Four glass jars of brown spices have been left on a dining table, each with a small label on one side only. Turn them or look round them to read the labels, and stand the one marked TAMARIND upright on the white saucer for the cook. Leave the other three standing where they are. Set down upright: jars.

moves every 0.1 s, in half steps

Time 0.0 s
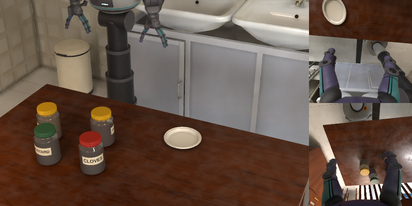C531 R423693710500600500590500457083t500450596i508549597m492549597e399632757 L496697684500600500410500543083t500550596i508451597m492451597e487621728

hold
Lt500502499i500498499m500498499
Lt500509496i500491496m500491496
Lt500517489i500483489m500483489
Lt500520485i500480485m500480485
Lt500516486i500484486m500484486
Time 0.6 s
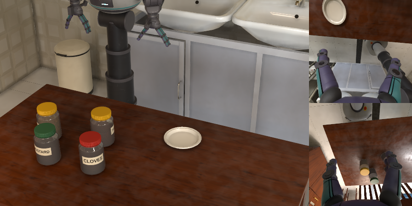C531 R423693710500600500590500457083t500450596i508549597m492549597e399632757 L496697684500600500410500543083t500564588i508437589m492437589e487621728

hold
hold
hold
L498502498498500500500i500498498m500498498
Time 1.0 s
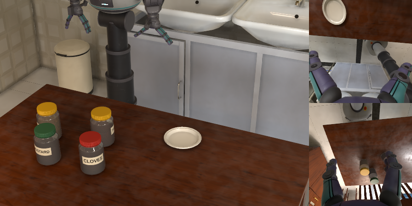C531 R423693710500600500590500457083t500450596i508549597m492549597e399632757 L496697684500600500410500543083t500573579i508431583m492431583e487621728

L491520488491500504500t500497503i500505503m500505503
L479540475482502508500t500493506i500505504m500505504
L466560461473504512500t500490509i500505504m500505504
L457578455463506516500t500499501
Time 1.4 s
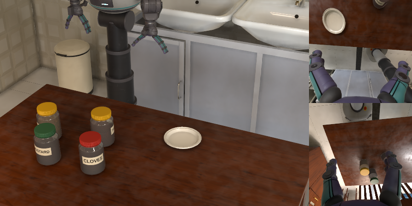C531 R423693710500600500590500457083t500450596i508549597m492549597e399632757 L492703680496599490410501544083t500569583i508435586m492435586e489624724

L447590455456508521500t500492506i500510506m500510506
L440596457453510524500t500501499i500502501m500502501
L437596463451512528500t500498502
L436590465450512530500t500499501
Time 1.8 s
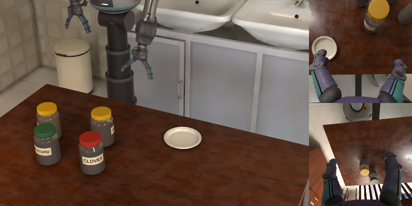C531 R423693710500600500590500457083t500450596i508549597m492549597e399632757 L478726669476587457414501551083t500565586i508439589m492439589e504641710

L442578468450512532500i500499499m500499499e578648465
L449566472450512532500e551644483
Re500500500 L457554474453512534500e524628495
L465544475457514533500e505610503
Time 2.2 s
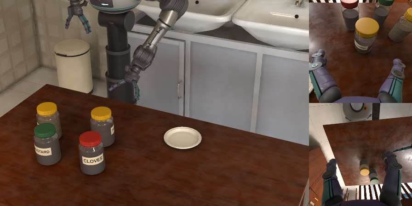C531 R423694710500600500590500457083t500450596i508549597m492549597e399632757 L467740662456562435418502557083t500563588i508438588m492438588e515671705

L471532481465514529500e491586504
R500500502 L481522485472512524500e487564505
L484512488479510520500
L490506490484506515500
